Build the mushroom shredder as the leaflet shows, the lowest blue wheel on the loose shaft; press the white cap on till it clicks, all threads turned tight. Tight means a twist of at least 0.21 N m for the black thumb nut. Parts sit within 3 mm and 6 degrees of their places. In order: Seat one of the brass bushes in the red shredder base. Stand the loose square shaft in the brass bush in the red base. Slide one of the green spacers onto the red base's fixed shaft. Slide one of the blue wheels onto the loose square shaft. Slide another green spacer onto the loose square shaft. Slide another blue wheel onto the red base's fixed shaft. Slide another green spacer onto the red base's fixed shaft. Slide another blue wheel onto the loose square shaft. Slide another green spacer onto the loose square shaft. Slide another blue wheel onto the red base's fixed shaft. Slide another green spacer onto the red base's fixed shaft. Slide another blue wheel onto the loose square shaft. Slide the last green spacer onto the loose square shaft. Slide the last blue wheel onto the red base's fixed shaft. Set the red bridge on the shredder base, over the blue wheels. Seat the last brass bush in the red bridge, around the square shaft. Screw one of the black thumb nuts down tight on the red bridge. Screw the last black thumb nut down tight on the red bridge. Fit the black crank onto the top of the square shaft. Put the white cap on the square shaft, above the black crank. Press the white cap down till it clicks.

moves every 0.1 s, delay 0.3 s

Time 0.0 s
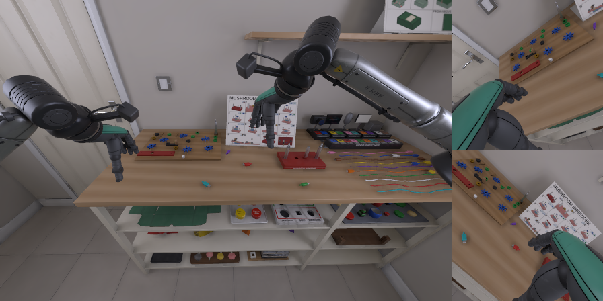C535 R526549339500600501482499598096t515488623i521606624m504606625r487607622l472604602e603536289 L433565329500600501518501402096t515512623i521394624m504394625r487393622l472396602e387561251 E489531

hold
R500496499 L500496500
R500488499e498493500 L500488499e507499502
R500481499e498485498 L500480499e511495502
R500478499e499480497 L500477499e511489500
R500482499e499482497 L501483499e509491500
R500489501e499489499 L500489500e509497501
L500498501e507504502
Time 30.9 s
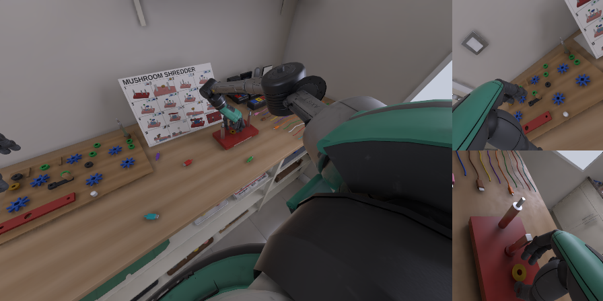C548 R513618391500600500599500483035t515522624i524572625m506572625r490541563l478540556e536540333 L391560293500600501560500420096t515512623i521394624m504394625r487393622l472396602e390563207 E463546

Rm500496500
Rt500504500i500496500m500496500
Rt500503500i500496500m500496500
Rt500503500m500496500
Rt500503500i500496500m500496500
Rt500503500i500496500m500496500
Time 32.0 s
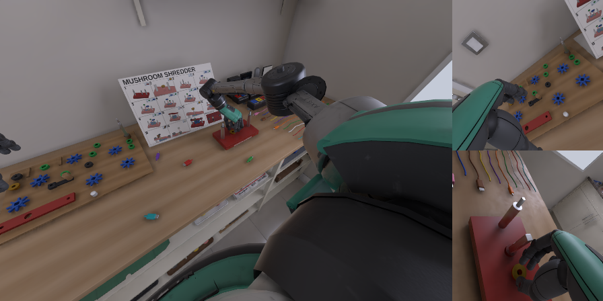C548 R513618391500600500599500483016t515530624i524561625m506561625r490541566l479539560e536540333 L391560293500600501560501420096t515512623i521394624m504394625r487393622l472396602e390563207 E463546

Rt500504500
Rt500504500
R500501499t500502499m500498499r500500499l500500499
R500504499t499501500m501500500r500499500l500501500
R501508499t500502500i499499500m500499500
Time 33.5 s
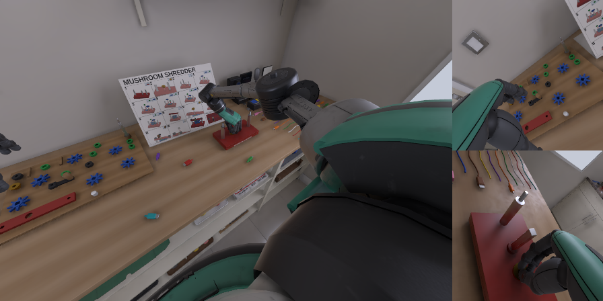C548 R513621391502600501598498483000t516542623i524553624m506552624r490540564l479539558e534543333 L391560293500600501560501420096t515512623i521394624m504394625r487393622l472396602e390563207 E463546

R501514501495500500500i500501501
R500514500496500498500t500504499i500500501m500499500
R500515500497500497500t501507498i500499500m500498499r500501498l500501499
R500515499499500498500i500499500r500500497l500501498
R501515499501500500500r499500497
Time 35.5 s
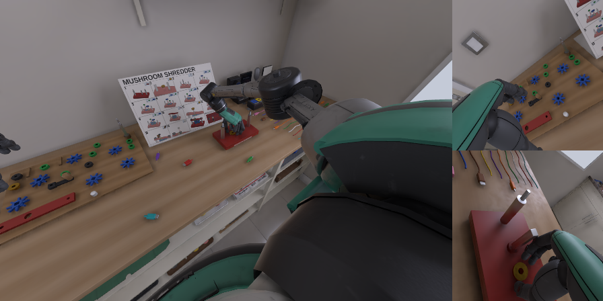C548 R513622390500600499599500483034t515522624i523572625m506572625r490541565l478539557e535542333 L391560293500600501560501420096t515512623i521394624m504394625r487393622l472396602e390563207 E463546

R501454500t500501500i500499500l500500501
R505451501
R511454504501500500500
R523463511501501500500
R535473517
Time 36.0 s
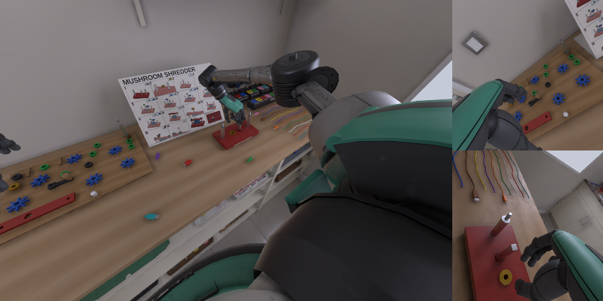C548 R513603391500600499599500483027t515525624i524568625m506568625r490541566l478539559e540534334 L391560293500600501560501420096t515512623i521394624m504394625r487393622l472396602e390563207 E463546

R541479519499501500500
R542481520500502500500
R542481520
R540482519500501499500
R534485516500501499500
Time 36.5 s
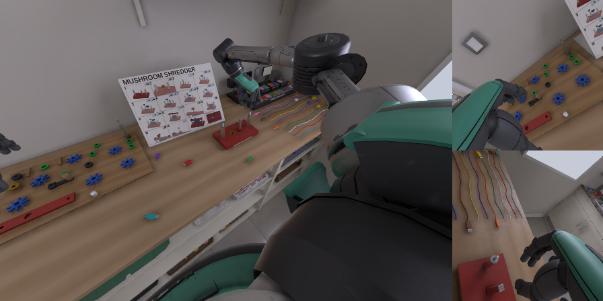C548 R529586398499600499598500481027t515526624i524568625m506568625r490541566l479539559e550526333 L391560293500600501560501420096t515512623i521394624m504394625r487393622l472396602e390563207 E463546

R526488513501501500500
R514493507
R505498502
R500500500
hold
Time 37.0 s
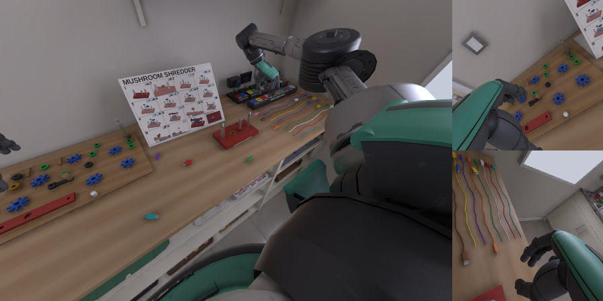C548 R547578407500600500598500479027t515526624i524568625m506568625r490541566l479539559e553524333 L391560293500600501560501420096t515512623i521394624m504394625r487393622l472396602e390563207 E463546

hold
hold
hold
R499501499
hold
R500500500
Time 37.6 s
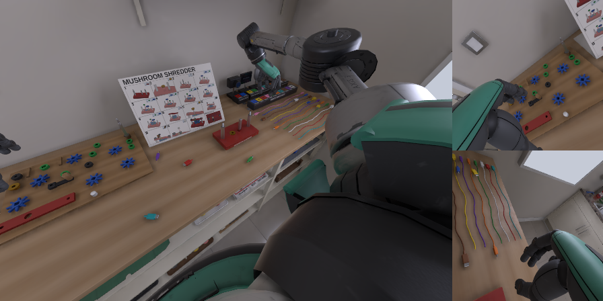C548 R548578407500600500598500479027t515526624i524568625m506568625r490541566l479539559e553524333 L391560293500600501560501420096t515512623i521394624m504394625r487393622l472396602e390563207 E463546

hold
hold
Rt500499501i500502501m500499500
Rt500491502i499511503m499491494
Rt499478502i496524502m499481478
Rt500469499i494531498m500477460
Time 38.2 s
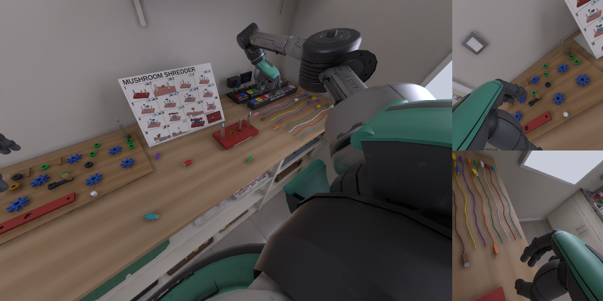C548 R547579407500600500598500479027t515526624i524568625m506568625r490541566l479539559e553524333 L391560293500600501560501420096t515512623i521394624m504394625r487393622l472396602e390563207 E463546

Rt500472497i494525496m501487460
Ri495514496m501498476
Rm501499491
Rm500499496
Rm500499497
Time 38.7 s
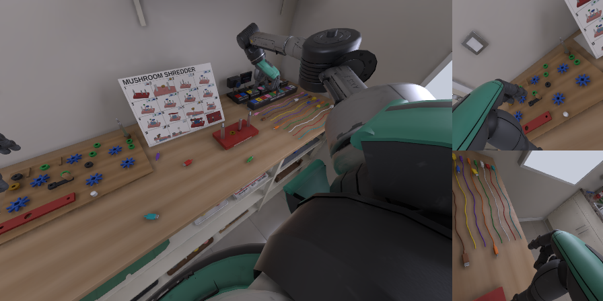C548 R547579407500600500598500479066t515492624i517603625m506543581r490541566l479539559e553524333 L391560293500600501560501420096t515512623i521394624m504394625r487393622l472396602e390563207 E463546

Rt500499500 B500500501
B499502508
B498506520
B497510534
B496513546
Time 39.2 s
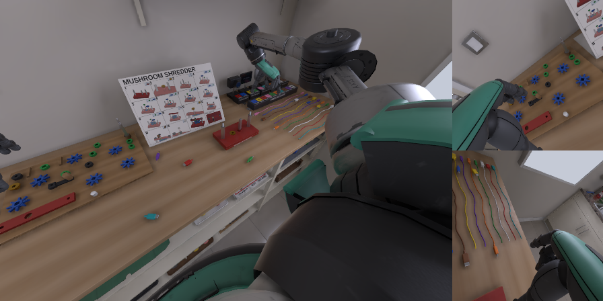C548 R547579407500600500598500479072t515488623i515606624m506543574r490541566l479539559e553524333 L391560293500600501560501420096t515512623i521394624m504394625r487393622l472396602e390563207 E463546

B494516556
B493518564
B492520570
B492520574
B492521575
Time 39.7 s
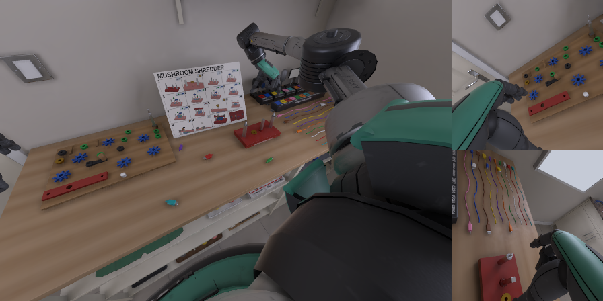C548 R547579407500600500598500479072t515488623i515606624m506543574r490541566l479539559e556524332 L391560293500600500560500420096t515512623i521394624m504394625r487393622l472396602e390563210 E463546

B492520573
B493519568
B494517561
B495515552
B495512542
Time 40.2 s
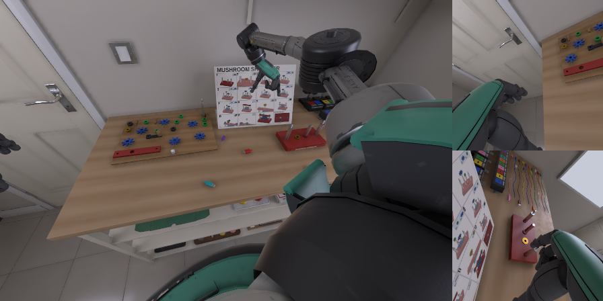C548 R548578407500600500598500479072t515488623i515606624m506543574r490541566l479539559e557524333 L391560293500600501560500420096t515512623i521394624m504394625r487393622l472396602e390563210 E463546

B497508530
B499504516
B500501507
B503501512
B506502525
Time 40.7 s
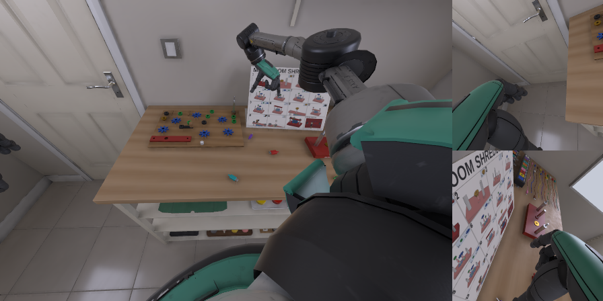C548 R548578407500600500598500479072t515488623i515606624m506543574r490541566l479539559e554525334 L391560293500600501560501420096t515512623i521394624m504394625r487393622l472396602e390563208 E463546

B509504538
B511506550
B514507560
B515508567
B516508571
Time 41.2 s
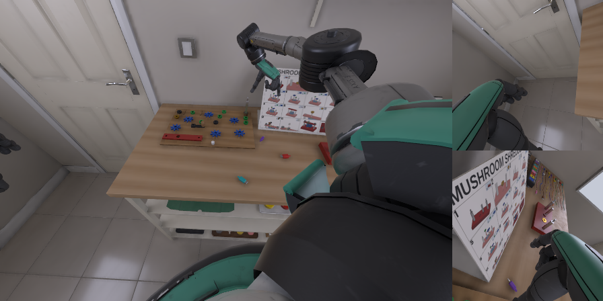C548 R547579407500600500598500479072t515488623i515606624m506543574r490541566l479539559e555524332 L391560293500600501560501420096t515512623i521394624m504394625r487393622l472396602e389563208 E463546

B517508574
B517508574
B516508572
B515507567
B513506559
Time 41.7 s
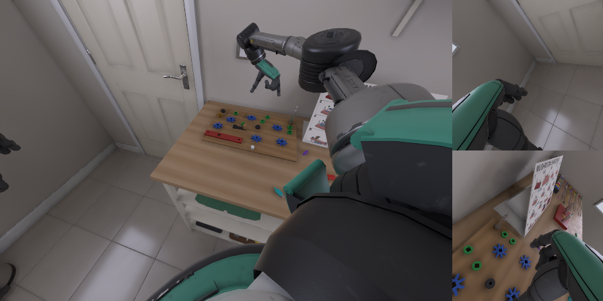C548 R547579407500600500598500479072t515488623i515606624m506543574r490541566l479539559e557524331 L391560293500600501560501420096t515512623i521394624m504394625r487393622l472396602e390563209 E463546

B511506549
B508504537
B505502525
B503501512
hold
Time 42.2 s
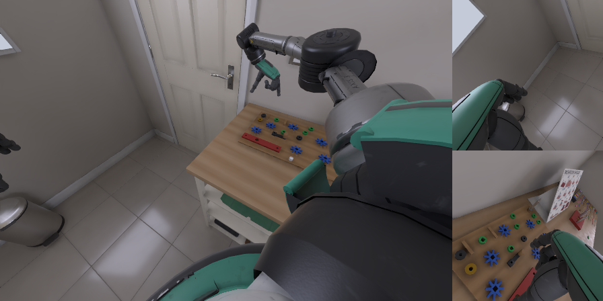C548 R547579407500600500598500479072t515488623i515606624m506543574r490541566l479539559e555524332 L391560293500600501560500420096t515512623i521394624m504394625r487393622l472396602e390563208 E463546

hold
hold
hold
hold
hold
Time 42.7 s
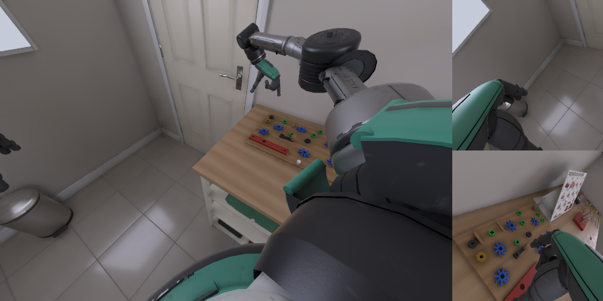C548 R547579407500600500598500479072t515488623i515606624m506543574r490541566l479539559e553524333 L391560293500600501560501420096t515512623i521394624m504394625r487393622l472396602e390563206 E463546

R513501496t500506502i500490502
R527503492500501500500t500512502i500484502
R539504489500502500500t500513501i500484501
R546504487500502500500t500511500i500488500
R549504486500502500500i500489500
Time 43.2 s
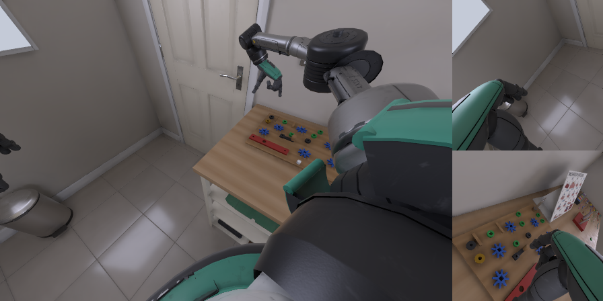C548 R551579406500600500598500479066t515490624i515600625m506543574r490541566l479539559e556524333 L391560293500600501560500420096t515512623i521394624m504394625r487393622l472396602e390563206 E463546

R549504486i500488500
R549504486500502500500t500502498i500488500
R549504486t500508500i500488500
R549504486499502500500t500511500i500495500
R549504485t500511500i500495500
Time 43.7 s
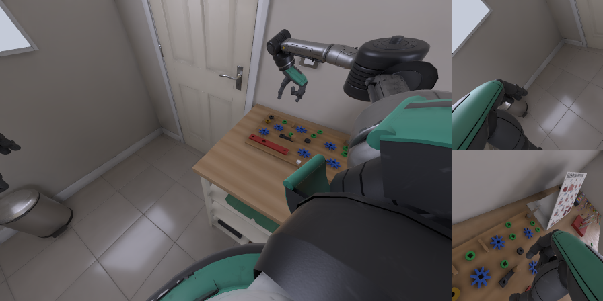C548 R576581398500600500597500476041t515504625i515578626m506543574r490541566l479539559e577526326 L391560293500600501560500420096t515512623i521394624m504394625r487393622l472396602e390563207 E463546

R549504485500502500500t500510500
R549504486t500511500
R549503486500502499500t500502499i500496499
R548503485500502499500t501506499i501492498m500500497r500500498l500500498
R548503485500502500500t500503500i500501500m500501500r500499500l500500501
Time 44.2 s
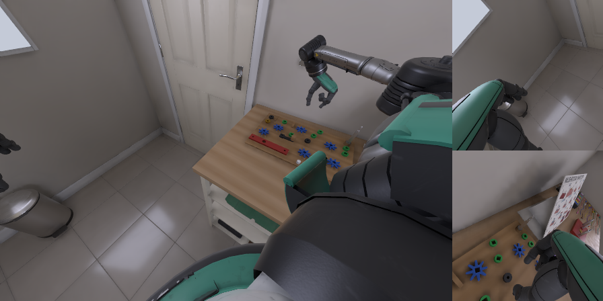C548 R602583390499600500596501473022t515519625i515568626m506543574r490541566l479539559e593530315 L391560293500600501560500420096t515512623i521394624m504394625r487393622l472396602e390563207 E463546

R549504485500502500500t500504500i500499500l500500501
R549504486501502499500t500507499i500496499m500500499r500500498l501500499
R548504486500502499500t499500500i499502500m500500501r500500501l501500500
R545508486500502500500e504508492
R540513488t500497501e504507494
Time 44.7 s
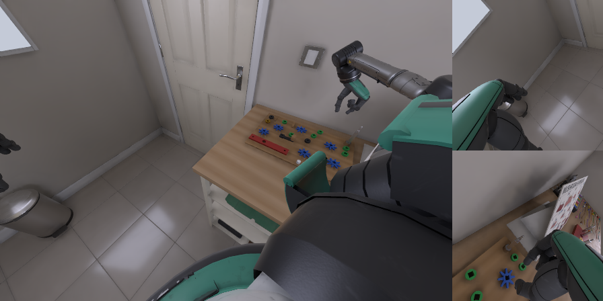C548 R629585382499600500595500469013t515526624i516565625m506544574r490540566l478539559e602534306 L391560293500600501560501420096t515512623i521394624m504394625r487393622l472396602e390563207 E463546

R526518493501501499500
R513519497
R504512499
hold
hold
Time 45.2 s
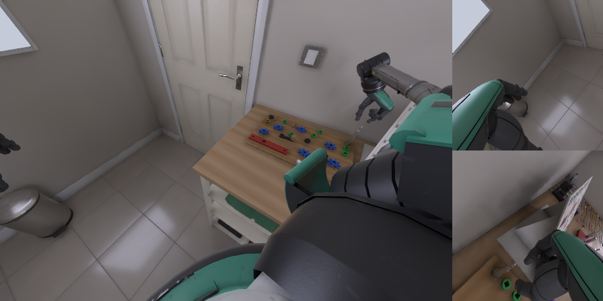C548 R649592376500600500594500467015t515526625i515567625m506544574r490540566l479539559e604537302 L391560293500600501560501420096t515512623i521394624m504394625r487393622l472396602e390563207 E463546

hold
R503503501
R507507501
R508509500500501500500
R507511500
R504514500
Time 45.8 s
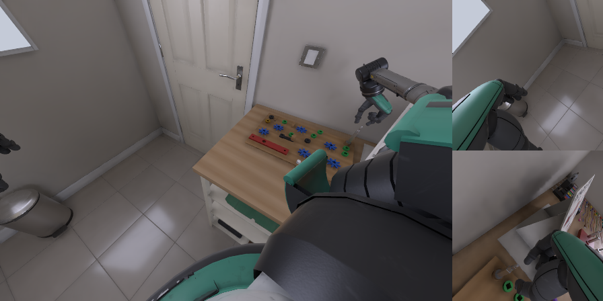C548 R650594376500600500594500467015t515526625i515567625m506544574r490540566l479539559e604537303 L391560293500600501560501420096t515512623i521394624m504394625r487393622l472396602e390563207 E463546

R501516500
R500517500
R500517501
R500516501
R500513501
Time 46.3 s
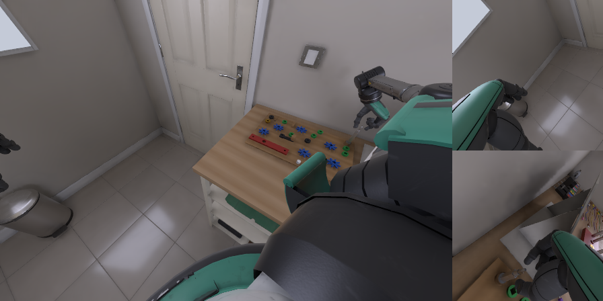C548 R653602376500600500594500466015t515526625i515567625m506544574r490540566l479539559e602536305 L391560293500600501560501420096t515512623i521394624m504394625r487393622l472396602e390563207 E463546

R500508500
hold
hold
hold
hold
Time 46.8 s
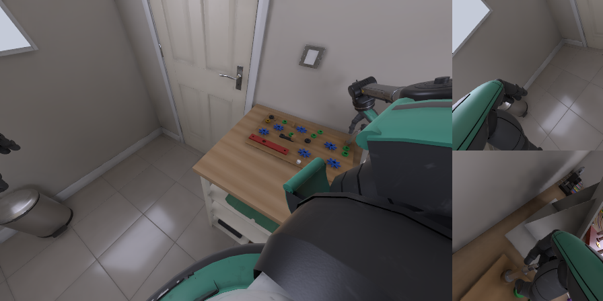C548 R653610376500600500594500466015t515526625i515567625m506544574r490540566l479539559e599536309 L391560293500600501560501420096t515512623i521394624m504394625r487393622l472396602e390563207 E463546

hold
R500499500
hold
hold
hold
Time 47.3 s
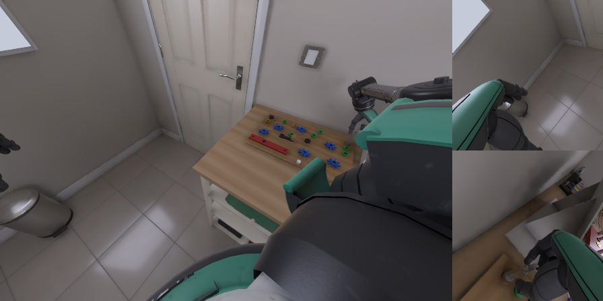C548 R653610376500600500594500466015t515526625i515567625m506544574r490540566l479539559e599536309 L391560293500600501560501420096t515512623i521394624m504394625r487393622l472396602e390563207 E463546

Rt500505500i500498501
Rt500507500i500496501
Ri500495500
Rt500506500i501493500
Rt500505500i501493500
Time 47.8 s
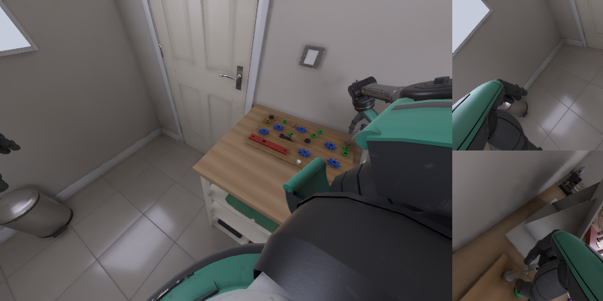C548 R653609376500600500594500466014t515526625i515567625m506544574r490540566l479539559e599536309 L391560293500600501560501420096t515512623i521394624m504394625r487393622l472396602e390563207 E463546

Rt500505500i501494500
hold
Rt501505498i501493498m500500499r500501499
Rt501510496i502489496m500500497r500500497l500500498
Rt501513495i502485494
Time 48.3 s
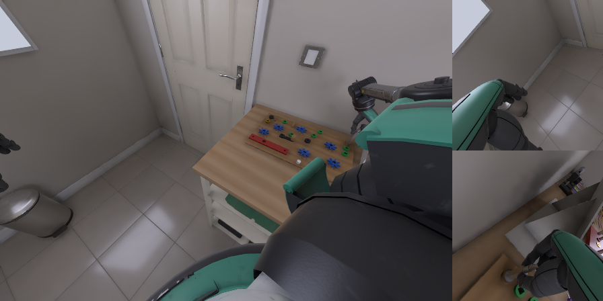C548 R653609376500600500594500466002t515535625i516559626m506544574r490540566l479539559e599536309 L391560293500600501560501420096t515512623i521394624m504394625r487393622l472396602e390563207 E463546

Ri502487495m500500497r500500497l501500497
Rm500500497r500500497
Rm500500497r500500497l501501498
Rm500500497r500500497l500500498
hold
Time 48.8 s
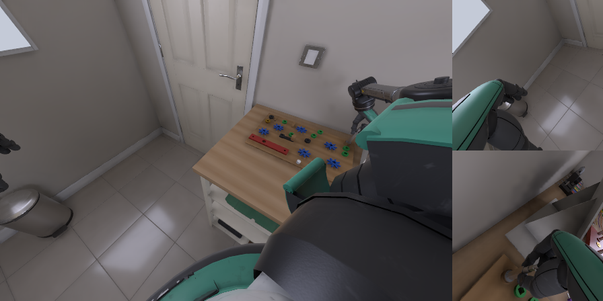C548 R653610376500600500594500466000t515535624i516557626m506544571r490540563l479539557e599536309 L391560293500600501560501420096t515512623i521394624m504394625r487393622l472396602e390563207 E463546

R500497500t502513496m500500497r500501497l500500498
R500487500
R500476499m500500497r500501498l500501498
R500466498
R500460498m500501497r500501498
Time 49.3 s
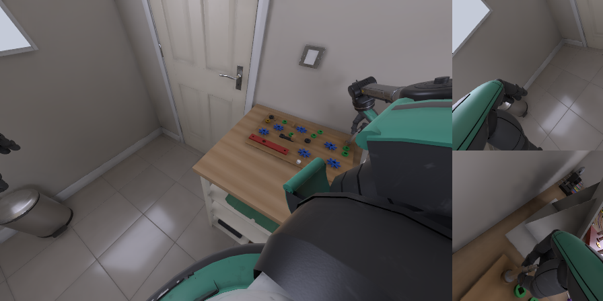C548 R653609376500600500594500466000t515535624i517557626m506544567r490540559l479539554e599536308 L391560293500600501560501420096t515512623i521394624m504394625r487393622l472396602e390563207 E463546

R500464499
R500473499r499501499l500501499
R499485500
hold
R500500500r500502499
